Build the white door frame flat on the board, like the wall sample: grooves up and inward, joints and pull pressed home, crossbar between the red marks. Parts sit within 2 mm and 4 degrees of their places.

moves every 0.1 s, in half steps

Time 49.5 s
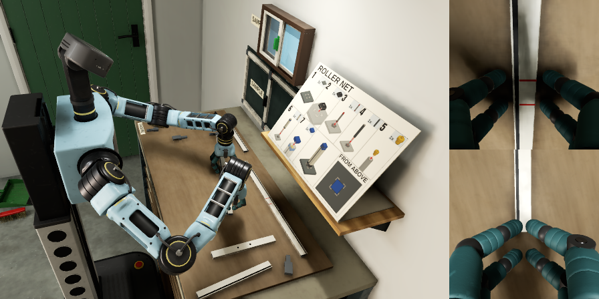C537 R514716456497595531600500508002t519491631i519510631m481509631r481490631e475687378 L508730520500600500600500509037t519527631i519473631m481474632r481526631e438687549

hold
hold
L498500500t500493500i500506500m500507500r500494500
Lt500496499i500504499m500505499r500496499
Lt500491497i500514496m500515496r500486496
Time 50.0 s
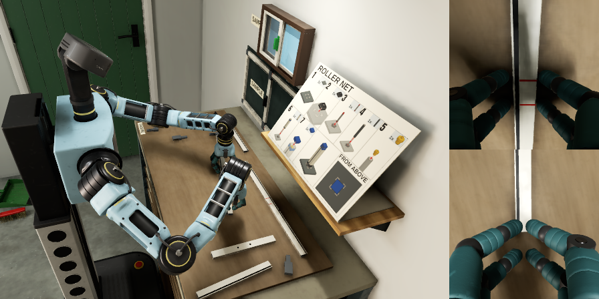C537 R514716456497595531600500508002t519491631i519510631m481509631r481490631e475687378 L508730520500600500600500509029t519522631i519477631m481478631r481522631e438687549

L498500500t500485495i500523492m500524491r500477492
Lt500485495i500523491m500523491r500477491
hold
Lr500479491
hold
R498494502
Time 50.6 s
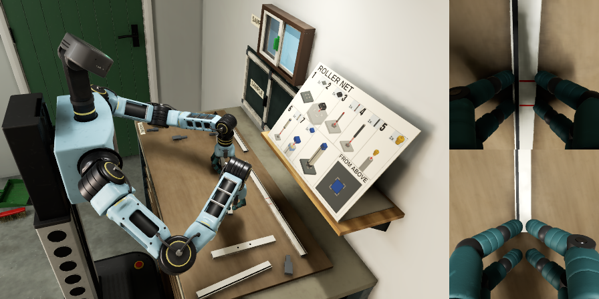C537 R514716456497595531600500508002t519491631i519510631m481509631r481490631e475687378 L508730520500600500600500509019t519518629i519483629m481483630r481518630e438687549

R498470502 L498488502
R498440502 L496474501
R498418502 L492452498e508476508
R496410501 L483434494e507462522
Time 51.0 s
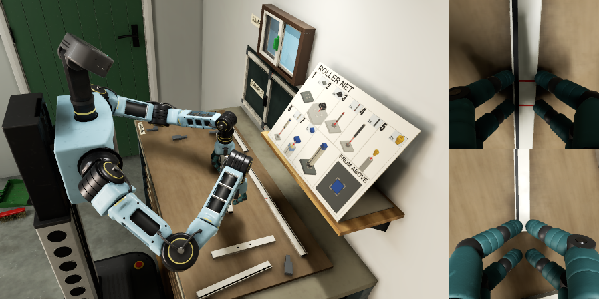C537 R514710456498595531600500508002t519491631i519510631m481509631r481490631e476685379 L508727520500600500600500509019t519518629i519483629m481483630r481518630e439686550

R496432499 L451432483500506500500e496460544
L418442472500514500500e482460564
L414464471500530502500e480460563
Re504494501 L431480477500548502500e487452550
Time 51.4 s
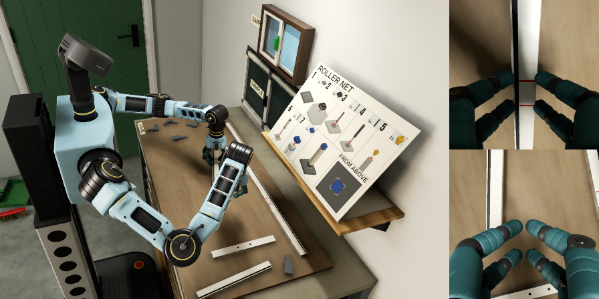C537 R514701456498595531600500508002t519491631i519510631m481509631r481490631e478682380 L498718516501600501600499500019t519518629i519483629m481483630r481518630e437680558

R498498502 L454492484499564504500e495454534
L470496489500576502500e497464522
L476500489500582502500
L478498489500586502500
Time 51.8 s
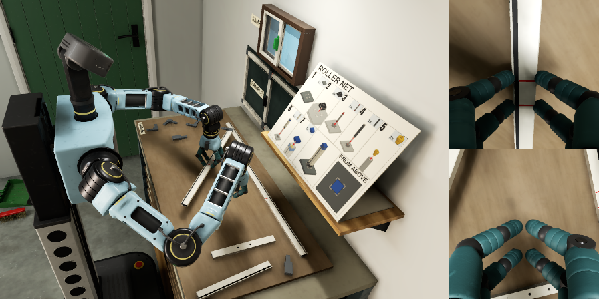C537 R514701456497595531600500508002t519491631i519510631m481509631r481490631e479681380 L493717514500600500592500461019t519518629i519483629m481483630r481518630e436674563

L480500489500586502500
L480498489500586500500
L480498489500584500500
L480498489500584500500
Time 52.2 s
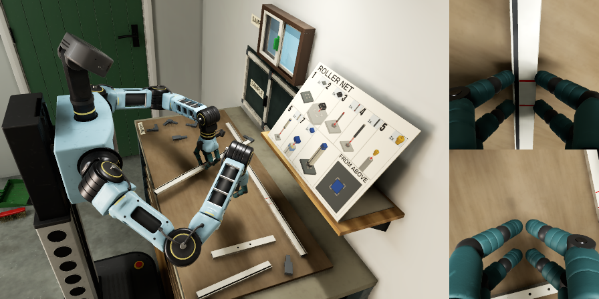C537 R514701456497595531600500508002t519491631i519510631m481509631r481490631e479681380 L491717512500600500565500424019t519518629i519483629m481483630r481518630e435673564

L480498489500584500500
L480498489500586500500
L480498489500586500500
L480498489500586500500
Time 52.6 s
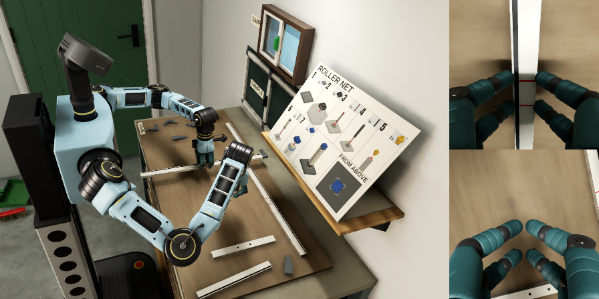C537 R514701456497595531600500508002t519491631i519510631m481509631r481490631e479681380 L488717510500600500525500403019t519518629i519483629m481483630r481518630e435672565

L480498489500584500500
L480498489500584502500
L480498489500584502500
L480498489500586500500
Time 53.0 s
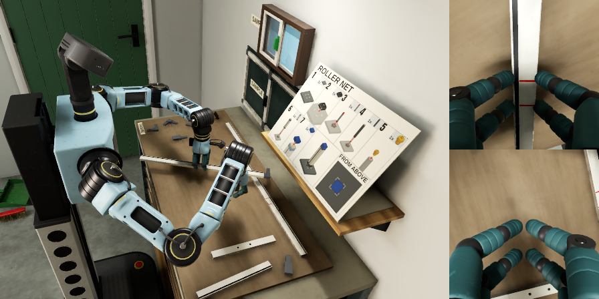C537 R514701456497595531600500508002t519491631i519510631m481509631r481490631e479681380 L485717508500600500479500402019t519518629i519483629m481483630r481518630e435671565

L480498489498586500500
L476498489498586500500
L461500483500586500500
L438500474500584500500
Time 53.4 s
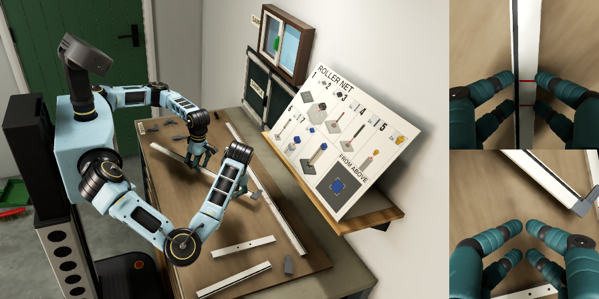C537 R514701456497595531600500508002t519491631i519510631m481509631r481490631e479681380 L481717506500600500438500422019t519518629i519483629m481483630r481518630e434670566

L398498461500584500500
L364498449500580500500
L346502445500570502500
L350510446500558502500
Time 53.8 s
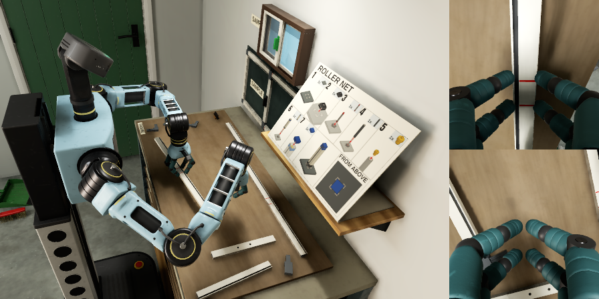C537 R514701456497595531600500508002t519491631i519510631m481509631r481490631e479681380 L462718498501600500411501454019t519518629i519483629m481483630r481518630e432671568

L382520459500538502500
L420530474500522502500
L456540486
L479544493
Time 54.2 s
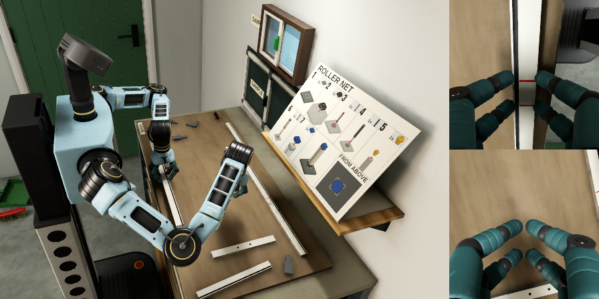C537 R514701456497595531600500508002t519491631i519510631m481509631r481490631e479681380 L450722494500600500406501466019t519518629i519483629m481483630r481518630e432673568

L490546498
L494544499
L498534502
L498524502
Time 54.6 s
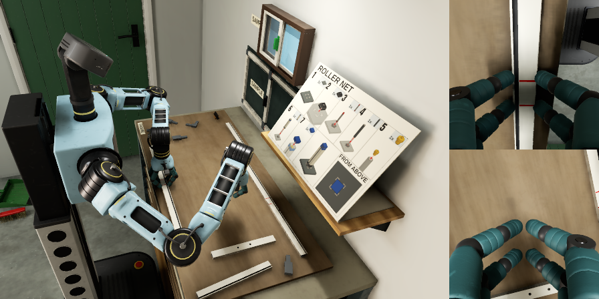C537 R514701456497595531600500508002t519491631i519510631m481509631r481490631e479681380 L449729494500600500406500466019t519518629i519483629m481483630r481518630e431677568

L498512502
hold
hold
L498500500
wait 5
L498500500
hold
hold
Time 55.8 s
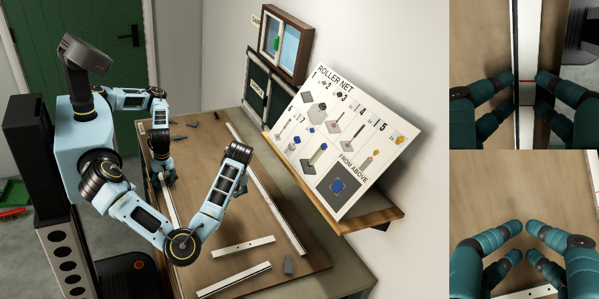C537 R514701456497595531600500508002t519491631i519510631m481509631r481490631e479681380 L449730494500600500406500466019t519518629i519483629m481483630r481518630e430677568

R500502492498510500500t500487500i500512500m500513500r500488500 Lt500494498i500510497m500511496r500489496
R504508480494522501500t500482500i500517500m500517500r500483500 Lt500501500i500500501m500499500r500500501
R509518459489546502500t500485500 L498498500t500502500i500498500m500498500r500502500
R516530438483568502500i500509500 Lt500504500i500496500m500496500r500504500
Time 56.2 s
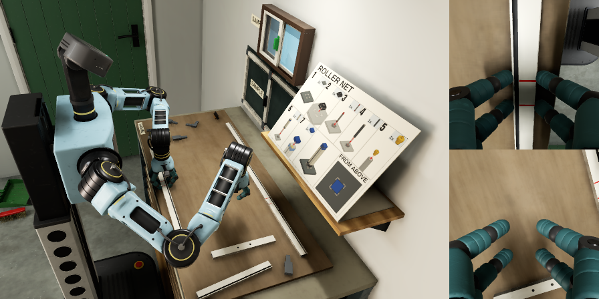C537 R515702453500596529600500499031t519476631i519523631m481523631r481477631e478681379 L449730494500600500406500466023t519520630i519481630m481481630r481520630e430677568

R522540419478590505500
R527546406476604507500
R528554400475612513500 L498492502t500502500i500497500m500496500r500503500
R531560398476614515500 L498482502t500503501i500496501m500496501r500503501
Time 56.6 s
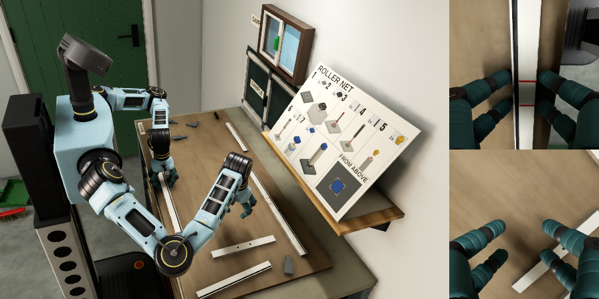C537 R520709440508599515587501450037t519473631i519526631m481526631r481473631e474680372 L449730494500600500406500466029t519523630i519478630m481478630r481523630e431677567

R530564402480610518500 L498462502r500503501
R526562410484602517500 L499446504500498500500t500502501i500497501m500498501
R520550429487580513500 L500440518496490499500r500502500
R514532448492558510500 L503446540494480499500m500499500
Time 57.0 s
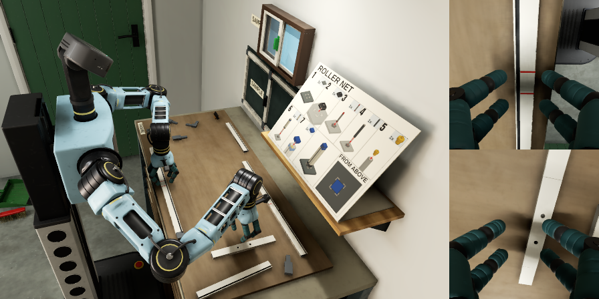C537 R524719425503600503547501412037t519473631i519526631m481526631r481473631e471680369 L449723494500600500406500465035t519526631i519474631m481474631r481526631e431674568

R507516471494532507500 L507462577489460493500t500501500r500501500
R501506488497516503500 L512476611484442490500
R498500498 L514488640480426487500
L516492659479416483500
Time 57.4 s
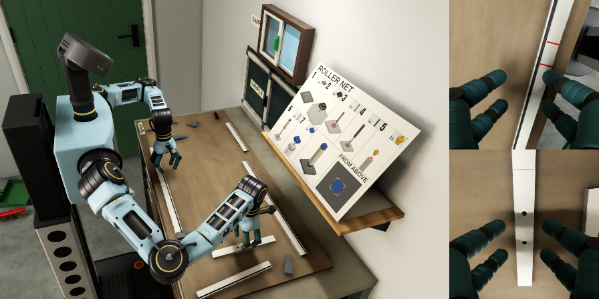C537 R525722421500600500533500406037t519473631i519526631m481526631r481473631e471681369 L451718508505600493418500442036t519527631i519474631m481474631r481526631e416671581

L518494670482410480500
L519494674485406476500
L519494674489406475500
L517494674492406474500
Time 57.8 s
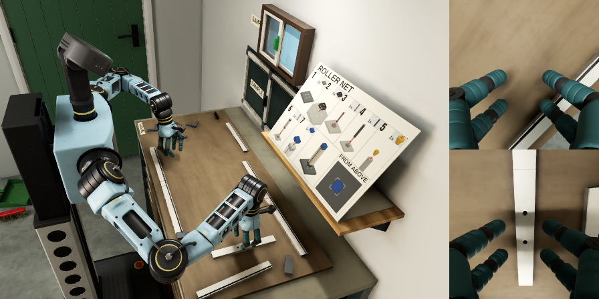C537 R525721421500600500533500406037t519473631i519526631m481526631r481473631e471681369 L455718534521597489456499410037t519527631i519474631m481474631r481526631e385665591

L517500674494406472500
L516508669498406471500
L516512659500412471500
L513512642504420474500
